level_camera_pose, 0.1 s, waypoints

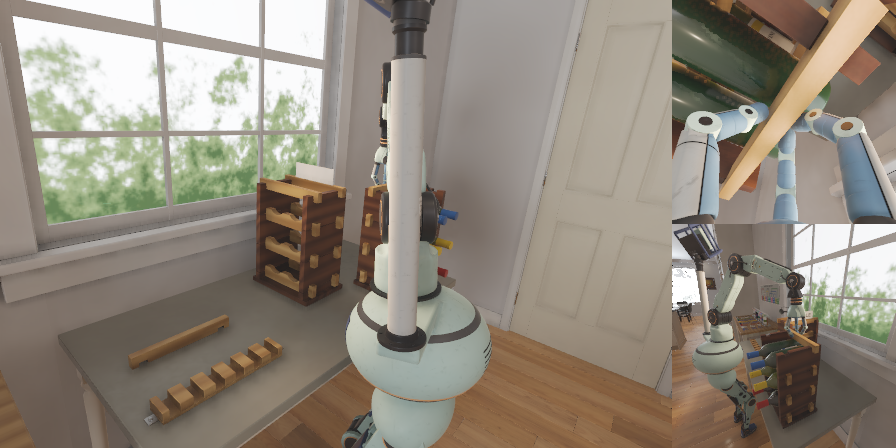R 206 281 1392, 5 100 5, -76 1 64, 19, tips 0 -26 146, 9 9 142, -9 9 142. Base. Camera 663, 2 30 95, 100 -7 0
R551570598505600505424501564019t500500500i500500500m500500500 B500500500

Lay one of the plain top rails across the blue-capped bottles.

R551571598505600505424501564021t500499500i502500500m498500500 B499500500
